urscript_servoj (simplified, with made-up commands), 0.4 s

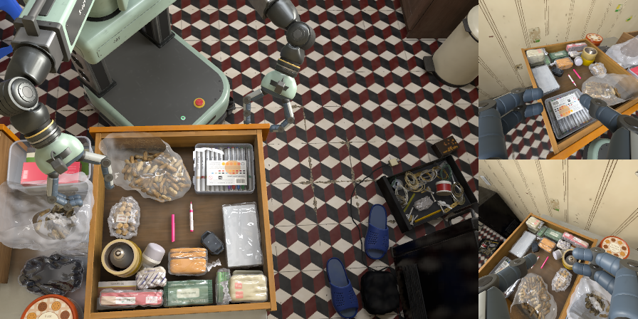R joints 54 104 25 31 -72 49, 473 -545 397, 69 -10 -72, -22 -97 -7, 51, tips 0 -40 140, 12 27 131, -12 27 131. L joints -12 85 87 52 -63 16, 602 -126 277, 24 -78 -58, -95 -32 4, 52, tips 0 41 141, 12 -28 131, -12 -28 131. Torso joints 556. Camera 813 -568 1268, -18 31 -93, 75 66 8
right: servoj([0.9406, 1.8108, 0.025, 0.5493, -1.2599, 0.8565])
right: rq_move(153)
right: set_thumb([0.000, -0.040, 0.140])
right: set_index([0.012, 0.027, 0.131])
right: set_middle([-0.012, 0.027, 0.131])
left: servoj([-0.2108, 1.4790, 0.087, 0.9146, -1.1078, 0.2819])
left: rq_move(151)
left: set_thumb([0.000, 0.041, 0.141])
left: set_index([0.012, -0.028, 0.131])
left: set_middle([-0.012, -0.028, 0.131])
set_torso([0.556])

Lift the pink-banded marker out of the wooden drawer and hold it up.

right: servoj([0.8246, 1.7654, 0.028, 0.3368, -1.1997, 0.9734])
right: rq_move(199)
right: set_thumb([0.000, -0.026, 0.129])
right: set_index([0.012, 0.017, 0.131])
right: set_middle([-0.012, 0.017, 0.131])
left: servoj([-0.5044, 1.4859, 0.116, 0.4903, -0.9401, 0.6513])
left: rq_move(199)
left: set_thumb([0.000, 0.026, 0.130])
left: set_index([0.012, -0.017, 0.131])
left: set_middle([-0.012, -0.017, 0.131])
